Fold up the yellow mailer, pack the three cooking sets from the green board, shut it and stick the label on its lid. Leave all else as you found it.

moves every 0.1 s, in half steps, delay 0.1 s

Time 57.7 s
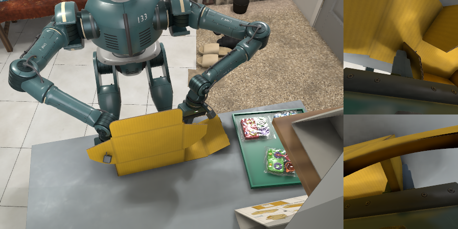C552 R446766405500600500403500475009e383684433 L512765435477595481418471451000e578696496

L449500470532510506500e448498423
L440500492534510501500
L441500512534508492500
L445502524530506485500
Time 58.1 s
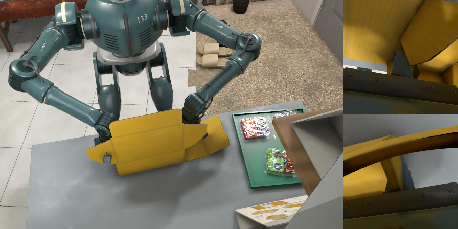C552 R446766405500600500403500475009e383684433 L501765428470595506416477451000e567697480

L441502530526502476500
L441502530522502473500
L463500519513502482500
hold
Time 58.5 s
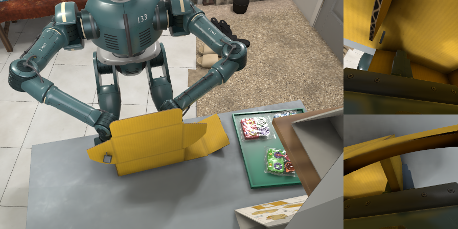C552 R446766405500600500403500474009e383684433 L488765434486595527413501451000e552696467

hold
L500502500
hold
hold
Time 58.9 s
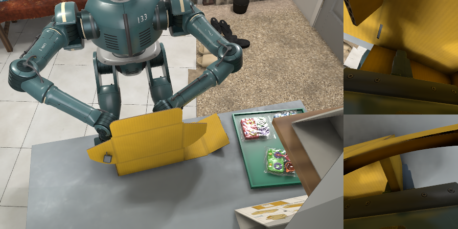C552 R446766405500600500403500474009e383684433 L487765435489595528413504451000e550695466

hold
L502500499
L514500493495498507500
L528498484489498514500
L536498482488498517500
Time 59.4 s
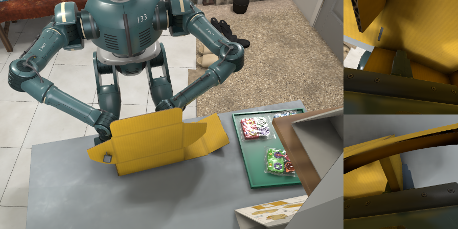C552 R446766405500600499403500474009e383684433 L489765434485595526413499451000e552696467

L535498480488500515500
L542496476481498516500
L551492476472494516500e557498554
L555490485467492510500e559492562
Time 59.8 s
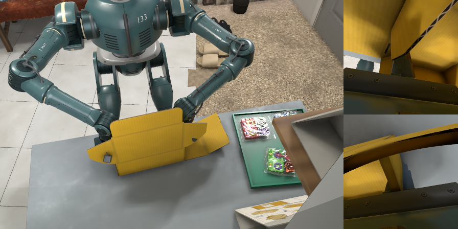C552 R446766405500600499403500474009e383684433 L497764430473595513415482451000e562697475

L555490499468492503500e557486568
L549492518469490496500e552488572
L545490531473490491500
L556474521484494495500
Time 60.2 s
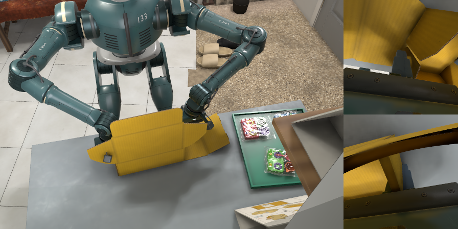C552 R446766405500600499403500474009e383683433 L509761431472595488418470451000e574695489

L574458505
L587458499504494507500
L589470499508488516500
L585482504511482521500
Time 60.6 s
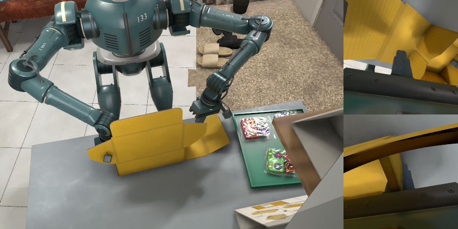C552 R446766405500600499403500474009e383683433 L525753433471594484421466448000e581693503

L581492506512480523500
L580496507511478526500
L580496507511478526500
L580500507511478526500e506502526
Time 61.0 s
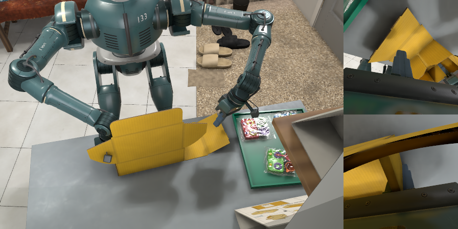C552 R446766405500600499403500474009e383683433 L543751434456589485437458434000e585695514

L572512506513480525500
L546546501508486516500
L517574498504492507500
L502556499
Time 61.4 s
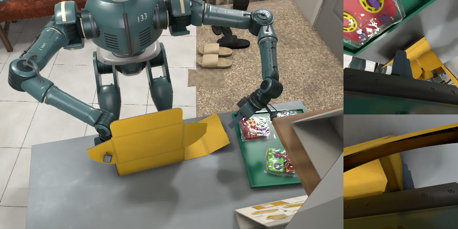C552 R446766405500600499403500475009e383683433 L556758435445582485453455424000e586696518

L500520500
hold
hold
L484508499
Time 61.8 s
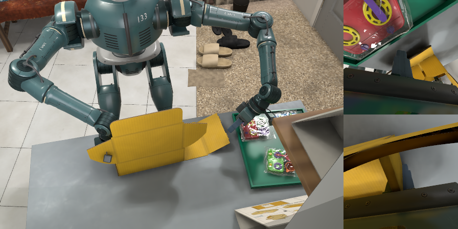C552 R446766405500600499403500474009e383683433 L556762435445582485454455424000e585699517

L468512498500500500510
L462500495499500503506
L461482490499500507505
L462474488499500507500
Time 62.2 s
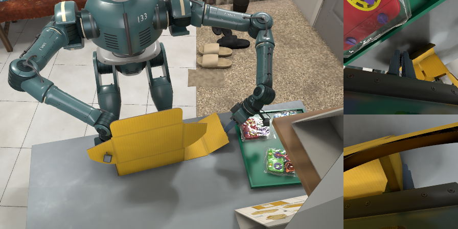C552 R446766405500600499403500474009e383683433 L549763435444581484454454424003e585699516

L460474487496502506516
L450480485490510507500e498492487
L443484484484516508522e496500484
L453484488483518506500e497506490
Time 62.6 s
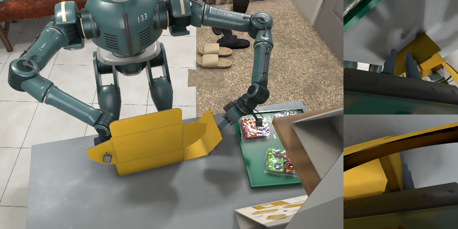C552 R446766405500600499403500475009e383683433 L540758432439577483454448429025e585698515

L478490493486516503520e498500492
L491490496487514502500e499502498
L488488495486514503521e500502500
L474480493482518505500
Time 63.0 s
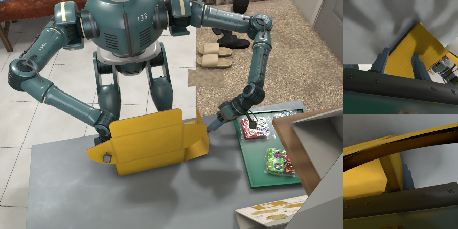C552 R446766405500600499403500475009e383683433 L535755431435574482447439441054e584699513

L458472488478520505522
L451476487480518505500
L456484489486512503520
L458488488489510501500
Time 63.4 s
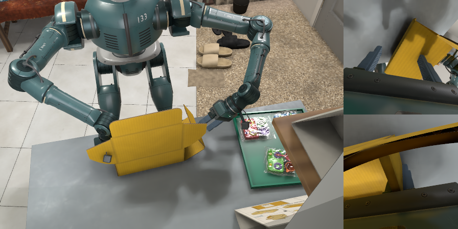C552 R446766405500600499403500474009e383683433 L527750429430569481443430456080e584699511

L459490490489510501495
L459492490491508500500
L459494490493508499484
L458494488493508499500
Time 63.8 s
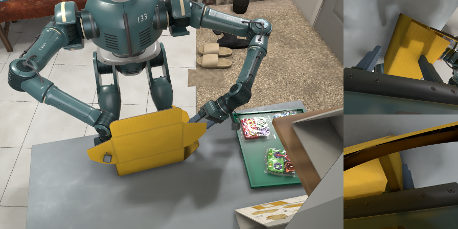C552 R446766405500600499403500474009e383683433 L517747426428567480441427467080e583700508

L456496489491510496494
L456496489489514488500e488488468
L459498490488516481495e485480461
L466498490495510478500
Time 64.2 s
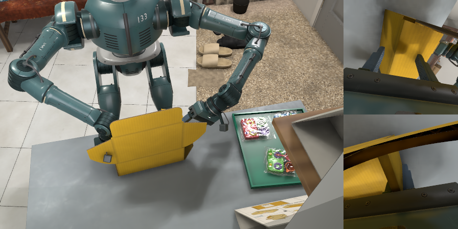C552 R446766405500600499403500474009e383683433 L508746423431570481434428478065e581699502

L474500493504504478497
L479500495505502479500
L486504494505500479497
L492514497508500476500
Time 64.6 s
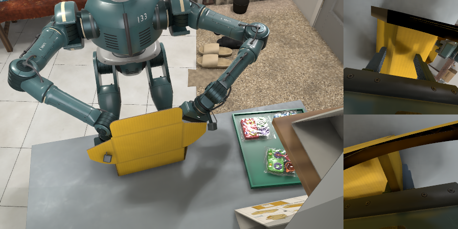C552 R446766405500600499403500474009e383683433 L503746422442580484423440479059e577694494

L496524497508500471491
L500532500509500469500
L504534500509500469489
L507530501509500469500
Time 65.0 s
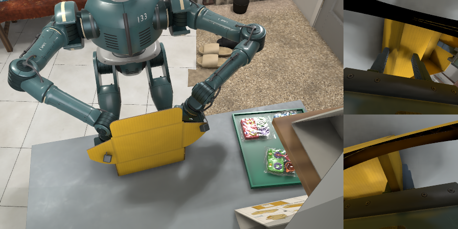C552 R446766405500600499403500474009e383683433 L502750422461591489412459476047e572690486

L508526503509500469490e468478464
L507526501509500469500e466480464
L507526501509500469490e459482460
L512526501510500470486
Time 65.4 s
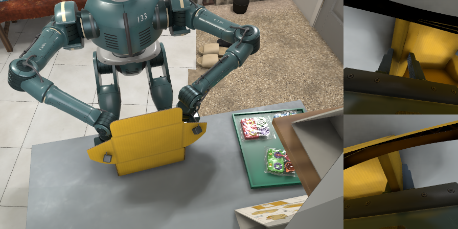C552 R446766405500600499403500474009e383683433 L503755422483598495405482474029e566686479

L515522503510500470500
L513520503506500481490
hold
hold
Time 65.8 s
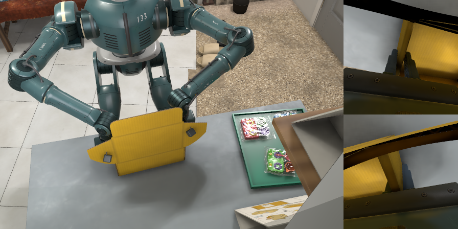C552 R446766405500600499403500474009e383683433 L505758423500600499404499474015e559683473

hold
L507524501
L510546502502500499500
L510552502502500499493
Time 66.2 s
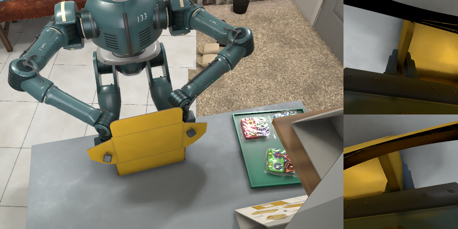C552 R446766405500600499403500474009e383683433 L505760423500600499404499474014e559684473

L505530502502500499487
hold
L503510501
hold
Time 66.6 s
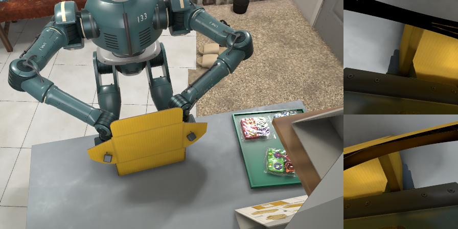C552 R447766405500600499403500474009e383683433 L506764423501600500404501474009e559687472

hold
R497508499503500501507 L503512501501500502507
L500522500
L499534498
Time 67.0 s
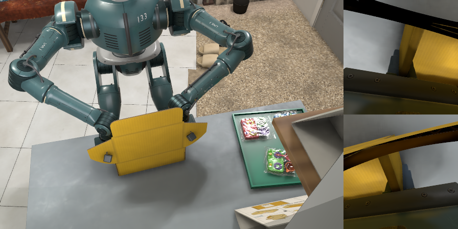C552 R447766405500600499403500474009e383683433 L506764423501600500404501474008e558687472

L499542498
L500548500
L501538502503500501507
L498538501
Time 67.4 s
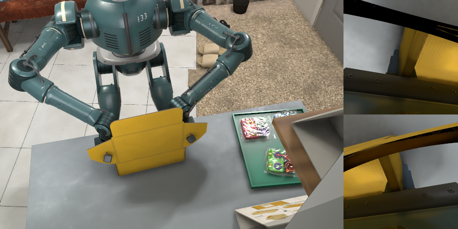C552 R446766405500600499403500474009e383683433 L506767422501600500404501474009e558688471

L498536501
R498508501503502501510 L499532503501502502510
R498506501503502501505 L499522503501500502504e500502500
R499502498502500499515 L502510504503500501510
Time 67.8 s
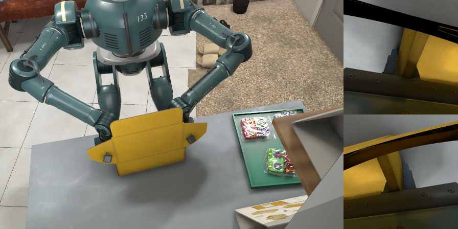C552 R446767405500600500403500475017e383684432 L506768422500600499403500474020e558689471

R501498497500500500500 L502500504
R501498497 L502490504
L501490502
R500498500 L500494500
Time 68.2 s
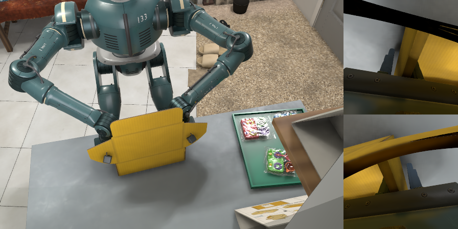C552 R446767405500600500403500475028e383684433 L506767423501600500404501474028e558688472

hold
hold
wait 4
R499500503
hold
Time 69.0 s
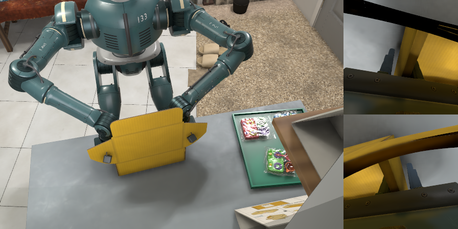C552 R446766405500600500403500475028e383683433 L506766423500600500404500474028e559687472

hold
hold
R500456500500500500506 L500458500498500501505
R500412500500500500512 L500414500498500501511
R498392501e488444515 L500394500e505448513
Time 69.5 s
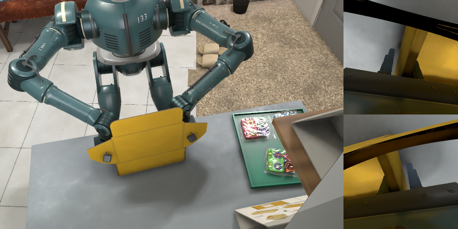C552 R446763405500600500403500475030e382682433 L506763423500600500404500474030e559686473

R489402505e484448517 L506404504e505454515
R462432522e454462524 L538432517e526468534
R430462540500502500500 L570462532
R413480549501504502500 L587480539
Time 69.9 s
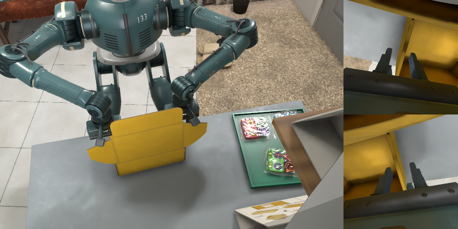C552 R443743407500600500403500475040e376671437 L510743424500600499404500474039e563676478

R408486549501504502497 L591488541502496499508
R407488552500502500497 L587494539502484499500
R407488552502502499500 L581496535500472500510
R407488552503502501500e415512566 L569498530500466500500e528500555
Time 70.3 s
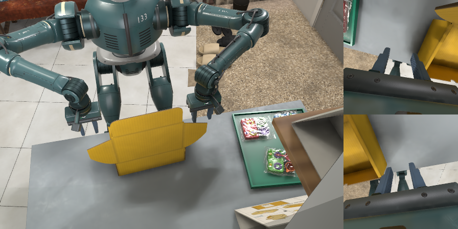C552 R423739418500600499403500477037e355670447 L529739433500600500405500469047e575678493

R409490551501504502500e418518573 L555500524502464499507e520500544
R408488549e421532578 L545500518502462499500
R414490546501502502500e430538578 L539502516502462499506
R446494530e458526550 L537502515500464500500
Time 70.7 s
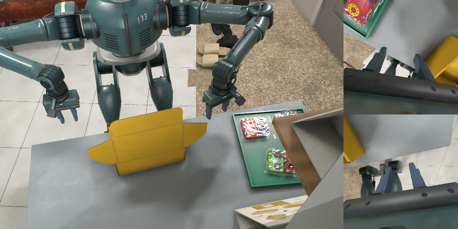C552 R404736429501600499402501479037e337675463 L542739438500600500417500444061e580679504

L534502514500464500507
R498500501 L532504511500462500500
L530504511502462499507
L529502512502464499500
